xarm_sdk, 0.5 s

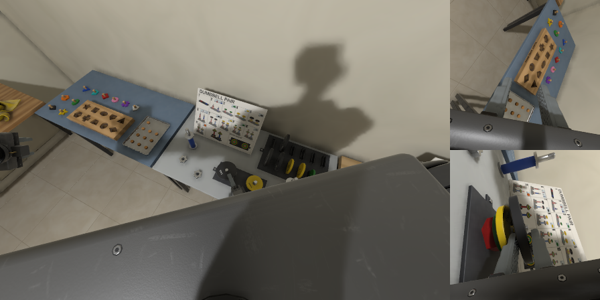R 357 -100 65, 99 13 -3, 3 0 100, 20. L 540 610 391, 64 28 -71, 76 -25 60, 40. Base. Head -14 62. Camera 116 -15 860, 46 -11 -88, -24 -97 0
right.set_servo_cartesian([357.4, -100.1, 65.1, 91.9, -0.1, 97.6])
right.set_gripper_position(152)
left.set_servo_cartesian([540.3, 609.6, 391.3, 140.0, -22.0, 89.6])
left.set_gripper_position(309)
base.move(0.0, 0.0, 0.0)
head.move(-13.8, 61.9)

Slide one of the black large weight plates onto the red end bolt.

right.set_servo_cartesian([332.6, -103.5, 66.7, 91.3, 0.1, 97.6])
right.set_gripper_position(374)
left.set_servo_cartesian([538.1, 609.3, 392.7, 139.9, -22.1, 89.6])
base.move(0.1, 0.0, 0.0)
